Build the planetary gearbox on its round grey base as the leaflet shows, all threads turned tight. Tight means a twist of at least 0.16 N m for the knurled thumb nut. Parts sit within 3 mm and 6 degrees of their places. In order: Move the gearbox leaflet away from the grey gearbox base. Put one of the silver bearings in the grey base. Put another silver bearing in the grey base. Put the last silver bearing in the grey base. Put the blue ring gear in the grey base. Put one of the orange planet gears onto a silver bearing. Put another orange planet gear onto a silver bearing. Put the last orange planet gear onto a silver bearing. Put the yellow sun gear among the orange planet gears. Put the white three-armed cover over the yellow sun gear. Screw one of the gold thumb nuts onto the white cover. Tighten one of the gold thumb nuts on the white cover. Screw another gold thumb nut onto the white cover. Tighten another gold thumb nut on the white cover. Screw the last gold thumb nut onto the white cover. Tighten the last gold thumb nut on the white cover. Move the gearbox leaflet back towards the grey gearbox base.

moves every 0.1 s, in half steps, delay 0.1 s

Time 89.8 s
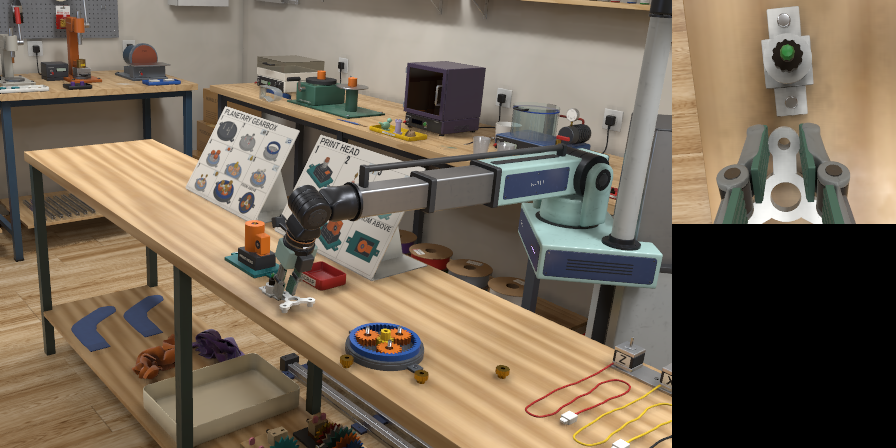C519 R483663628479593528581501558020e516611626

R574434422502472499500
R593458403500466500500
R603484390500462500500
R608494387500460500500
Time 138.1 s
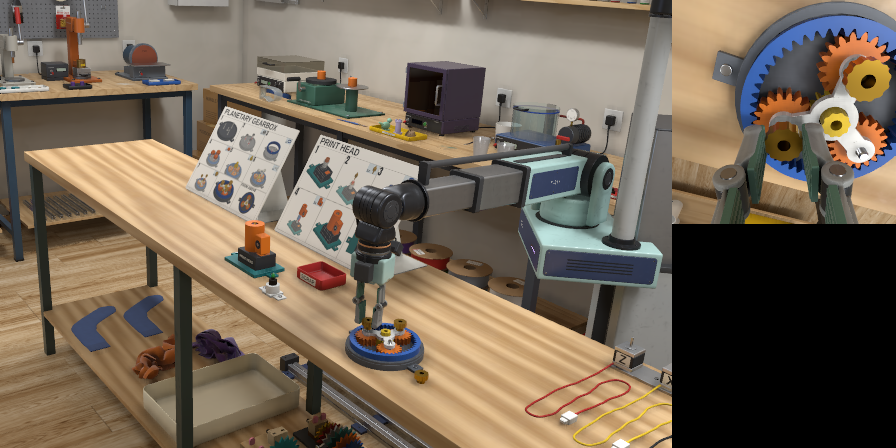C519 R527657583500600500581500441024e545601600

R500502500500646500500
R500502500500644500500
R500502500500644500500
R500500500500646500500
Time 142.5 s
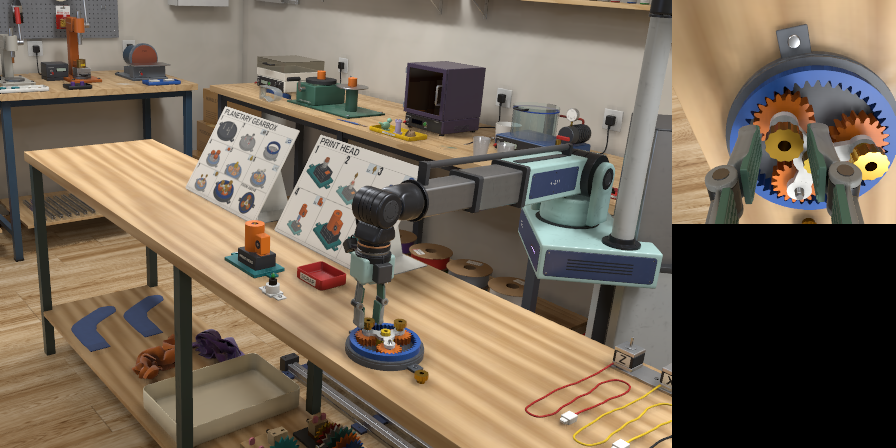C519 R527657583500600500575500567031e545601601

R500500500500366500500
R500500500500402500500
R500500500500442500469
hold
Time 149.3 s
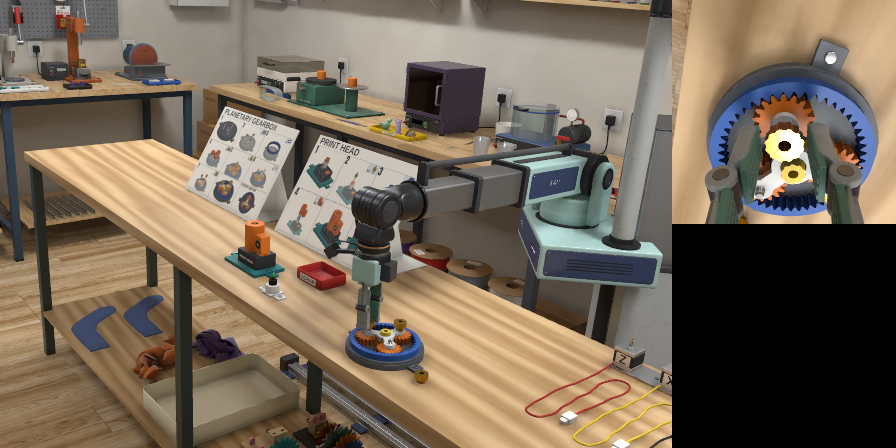C519 R527657583500600500541500591031e544602600

R500500500498442501469
R500500500500476500500
R500500500500492500500
hold
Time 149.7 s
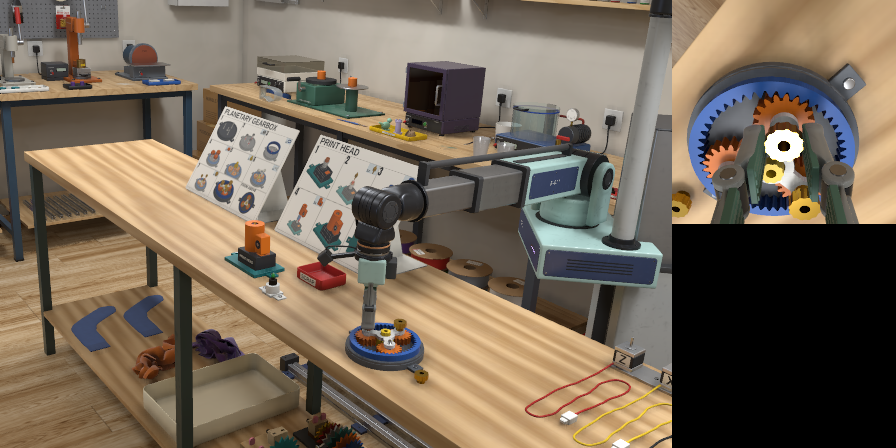C519 R527657583500600500506500600024e545602601

R500500500500508500500
R500500500500548500500
R500500500500594500500
R500500500500628500500
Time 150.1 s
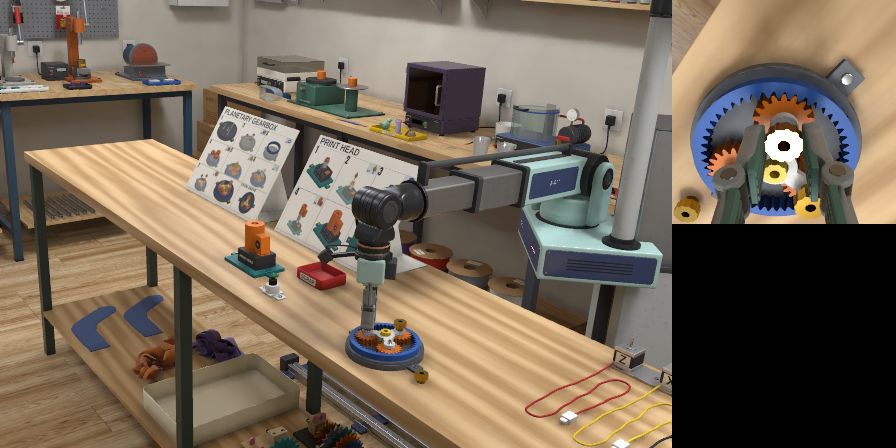C519 R527657583500600500530500595024e545602601

R500500500500640500500
R500500500500642500500
R500500500500642500500
R500500500500644500500
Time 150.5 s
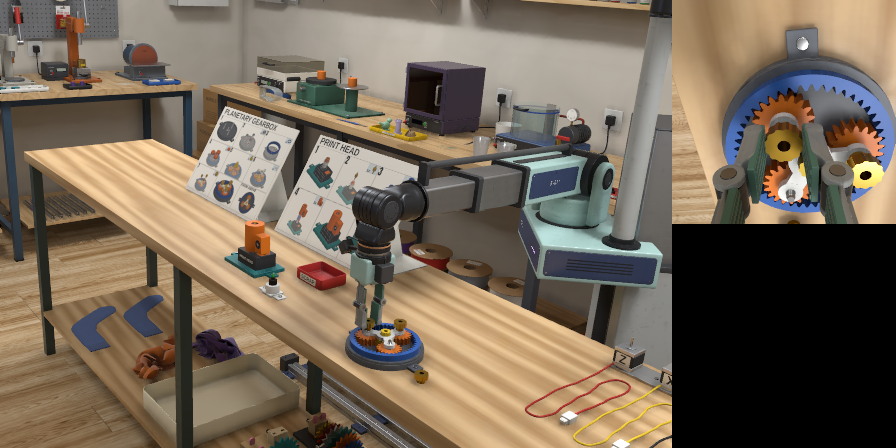C519 R527657583500600500587500549024e545602601

R499500498500644500500
R499500498500644500500
R499500498500642500500
R499500498500642500500
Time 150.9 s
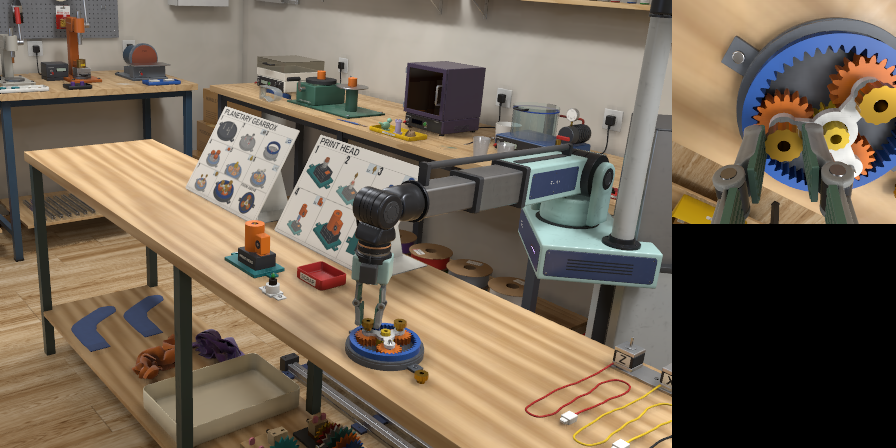C519 R527657583500600500594500465024e545602601

R499500498500642500500
R499500498500644500500
R500500500500644500500
R500500500500644500500
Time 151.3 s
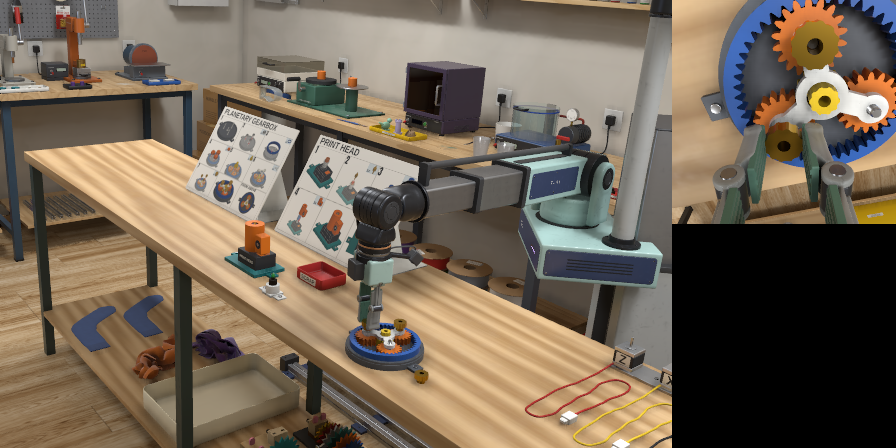C519 R527657583500600500533501406024e545602600

R500500500500642500500
R500500500500642500500
R500500500500642500500
R500500500500644500500
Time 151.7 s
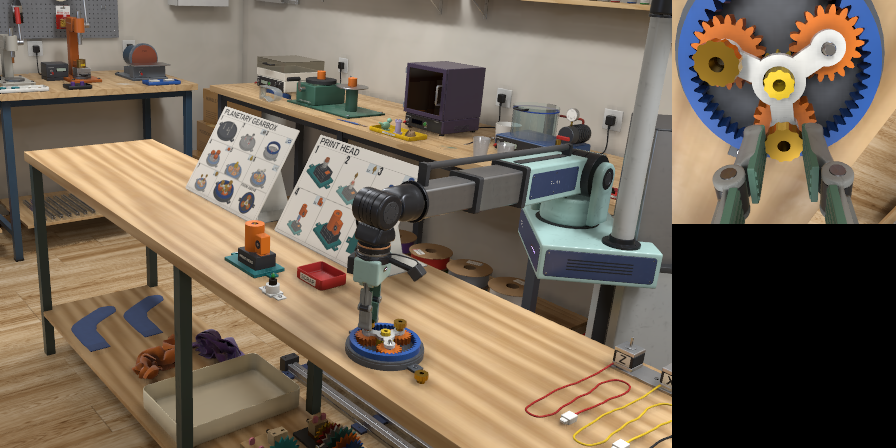C519 R527657583500600501440501420024e545602600

R500500500500644500500
R500500500500644500500
R500500500500642500500
R500500500500642500500
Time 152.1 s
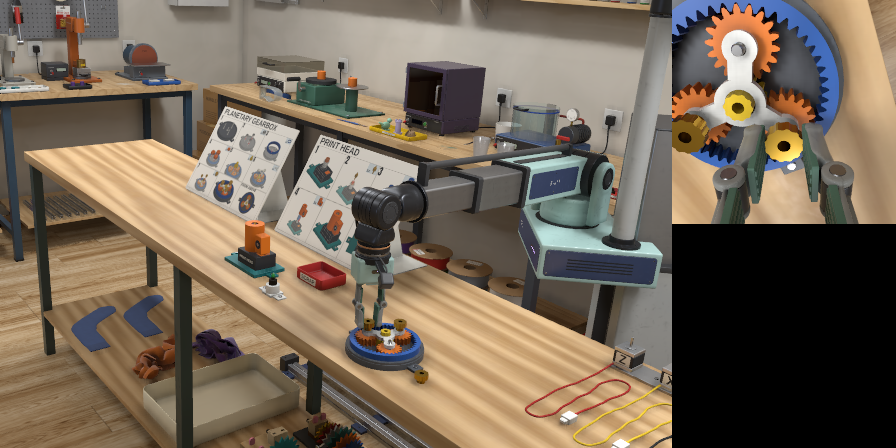C519 R527657583500600500401501484024e544602600

R500500500500634500500
R500500500500596500500
hold
hold
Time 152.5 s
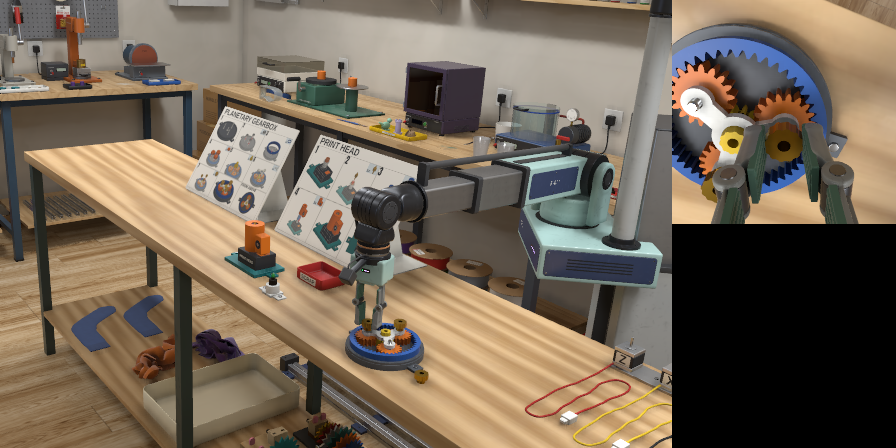C519 R527657583501600500415501552024e544602600

hold
hold
R500500500500500500510
R500500500500500500507
hold
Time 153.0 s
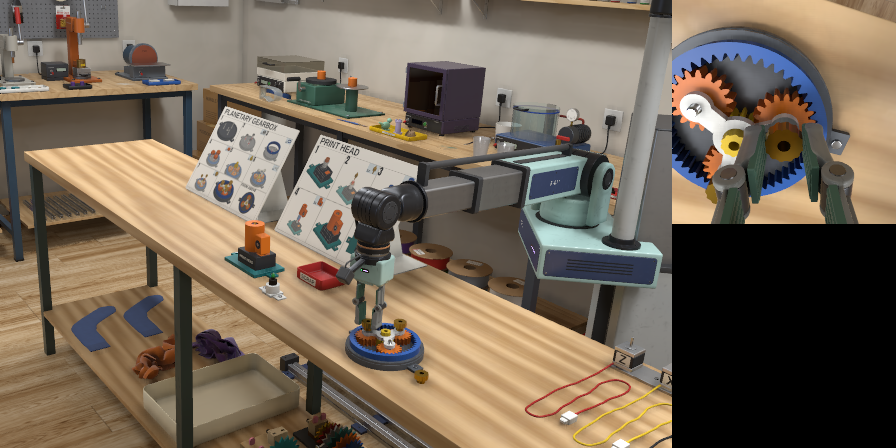C519 R527657583501600500416500555026e544602600

hold
R500500500500492500500
R500500500500454500500
R500500500500408500500
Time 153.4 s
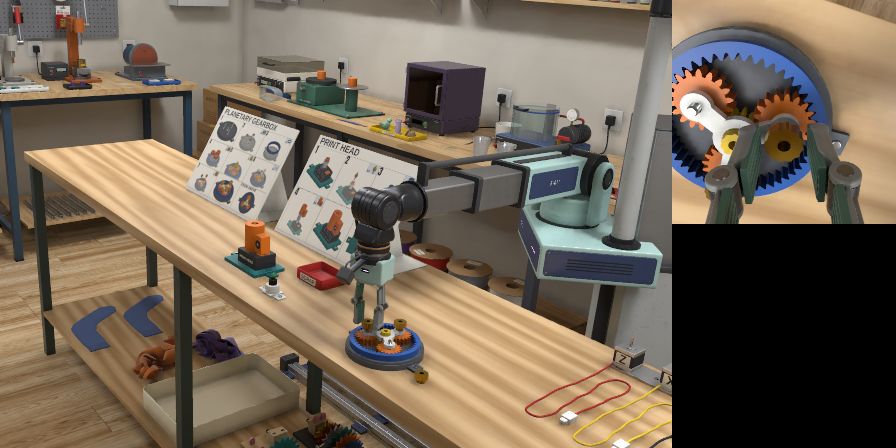C519 R527657583501600500412500548031e544602600

R500500500500376500500
R500500500500366500500
R500500500500362500500
R500500500500362500500
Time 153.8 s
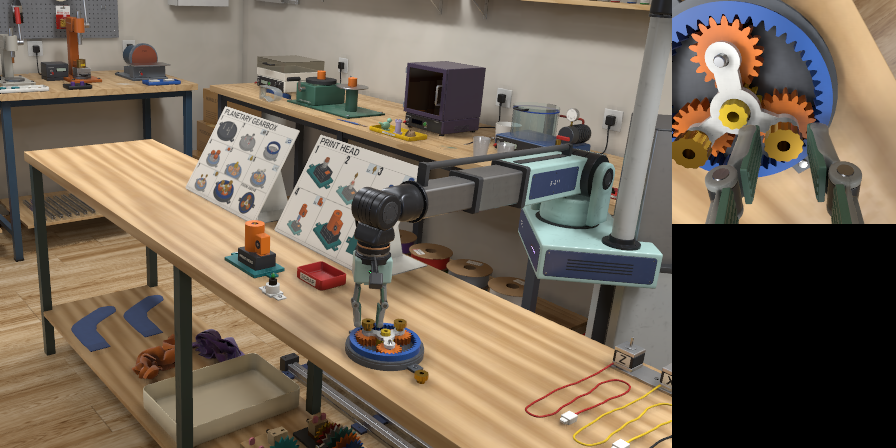C519 R527657583500600500402500483031e544602600

R500500500500362500500
R500500500500362500500
R500500500500360500500
R500500500500360500500
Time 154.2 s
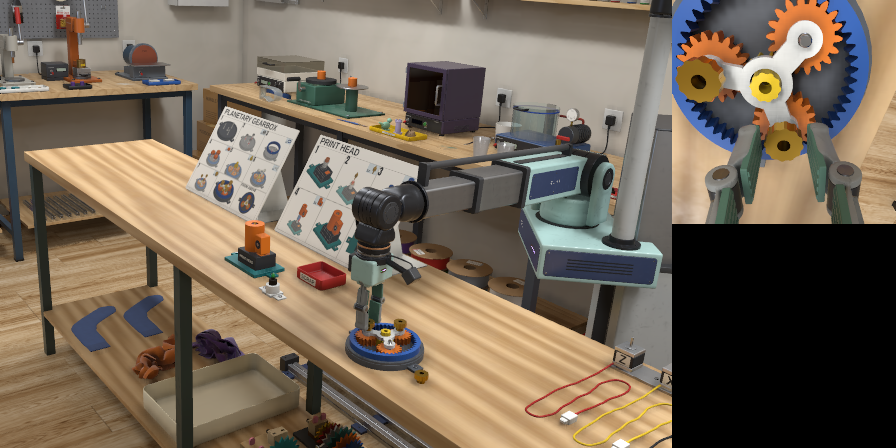C519 R527657583500600500448500415031e545602600

R500500500500362500500
R500500500500362500500
R500500500500362500500
R500500500500362500500
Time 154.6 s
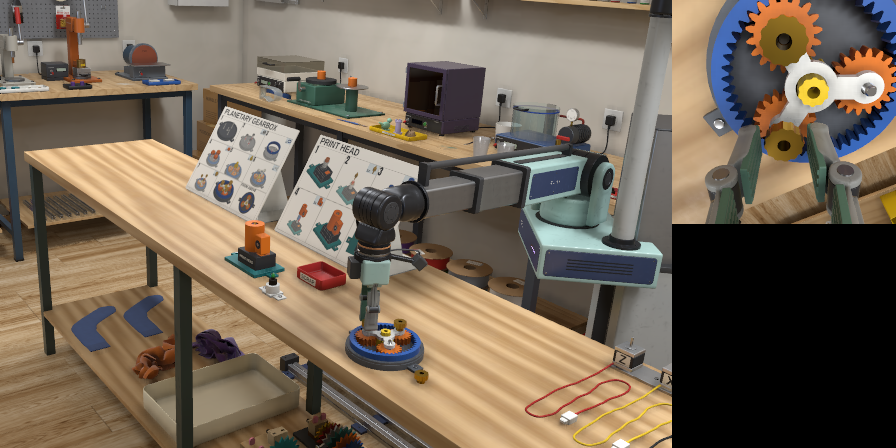C519 R527657583500600500539500408031e545602600

R500500500500362500500
R500500500500362500500
R500500500500360500500
R500500500500360500500
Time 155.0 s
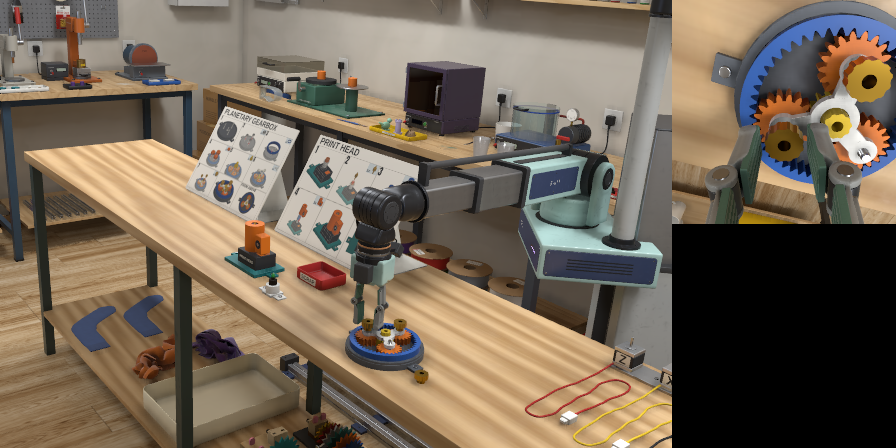C519 R527657583500600500591500459031e545602601

R500500500500362500500
R500500500500362500500
R500500500500362500500
R500500500500368500500
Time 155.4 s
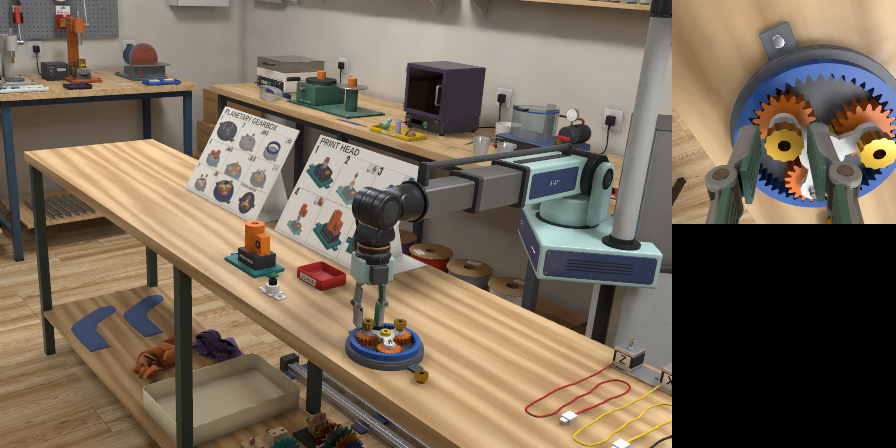C519 R527657583500600500591500541031e545602601

R500500500500402500500
R500500500500442500469
hold
hold
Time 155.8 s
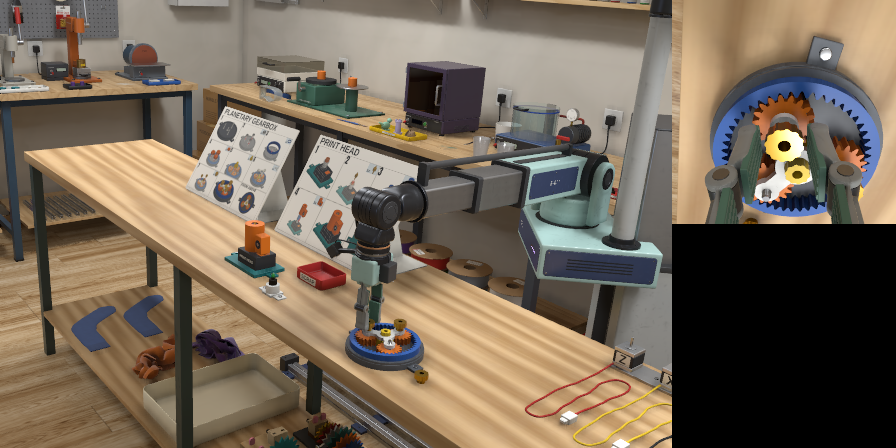C519 R527657583500600500556500583031e544602601

hold
hold
hold
R500500500500508500500
R500500500500546500500
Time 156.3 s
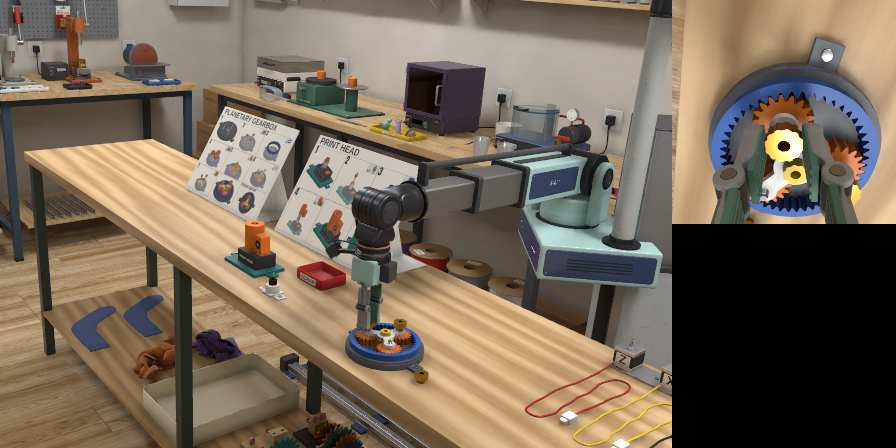C519 R527657583500600500555500583024e544602601

R500500500500592500500
R500500500500624500500
R500500500500636500500
R500500500500640500500
